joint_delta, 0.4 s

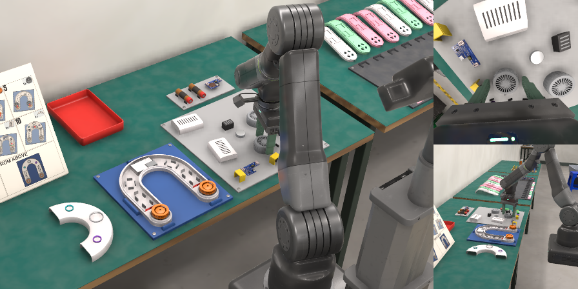R joints 23 37 93 0 49 -91, 463 -240 24, 0 0 -100, 93 -37 0, 70. Torso joints 355. Base. Camera -643 893 1259, 59 -51 -62, -62 -78 6

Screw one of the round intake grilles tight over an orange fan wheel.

R500504502500493500500 B500500500
